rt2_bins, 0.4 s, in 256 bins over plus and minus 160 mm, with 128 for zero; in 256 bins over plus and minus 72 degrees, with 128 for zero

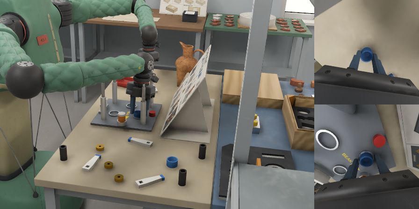R 697 -212 35, -2 -15 -99, 99 -17 0, 49. L 570 281 25, 0 0 -100, 87 -49 0, 33. Camera 1192 -1593 752, -26 87 -42, 95 30 3

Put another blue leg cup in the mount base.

0 128 128 131 128 128 128 142 128 128 130 128 128 128 188
